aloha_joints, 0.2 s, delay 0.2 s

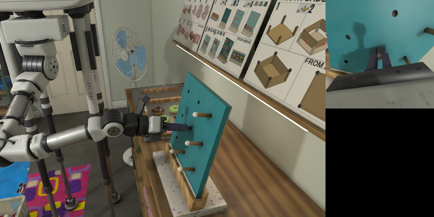R joints 20 62 -85 112 -101 28 -48, 583 493 1027, -7 97 -23, 81 19 55, 13. Torso joints 690. Base. Camera 1241 321 1430, -89 15 -44, 17 98 -2
[0.344, 1.078, -1.481, 1.952, -1.771, 0.494, -0.840, 0.12, 0.690, 0.000, 0.000, 0.000]

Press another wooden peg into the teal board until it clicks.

[0.342, 1.078, -1.481, 1.950, -1.773, 0.493, -0.839, 0.22, 0.690, 0.000, 0.000, 0.000]
